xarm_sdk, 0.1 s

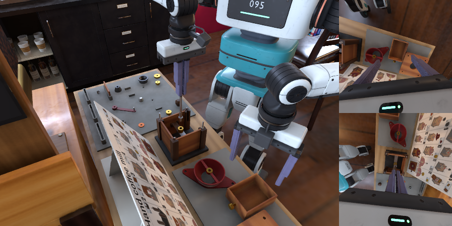R 469 -68 1039, 0 -1 -100, 91 -42 1, 4. L 533 220 956, 0 0 -100, 0 100 0, 113. Base. Camera 933 272 1455, -57 -48 -66, -62 78 -3
right.set_servo_cartesian([469.2, -68.1, 1039.4, 179.6, 0.3, 65.2])
right.set_gripper_position(29)
left.set_servo_cartesian([532.8, 219.8, 956.4, -180.0, 0.0, -180.0])
left.set_gripper_position(750)
base.move(0.0, 0.0, 0.0)

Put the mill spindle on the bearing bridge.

right.set_servo_cartesian([469.3, -67.2, 1037.4, 179.8, -0.2, 65.2])
right.set_gripper_position(0)
left.set_servo_cartesian([532.7, 219.6, 956.6, -180.0, 0.0, -180.0])
